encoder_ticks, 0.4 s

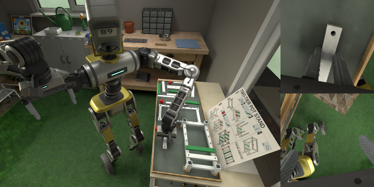R joints 20 128 16 117 -39 102 -149, 247 -319 474, 0 0 -100, 0 -100 0, 110. L joints 83 29 -120 99 77 -59 -150, 399 123 22, 0 0 -100, -70 -71 0, 21. Torso joints 441. Base. Camera 709 -291 844, -61 45 -66, 60 80 -1
2280,3507,2225,3383,1604,3207,356,110,2996,2381,687,3174,2928,1378,344,21,441,0,0,2048

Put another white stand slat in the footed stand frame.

2281,3506,2224,3384,1604,3208,356,110,3016,2393,696,3195,2941,1360,351,0,441,0,0,2048
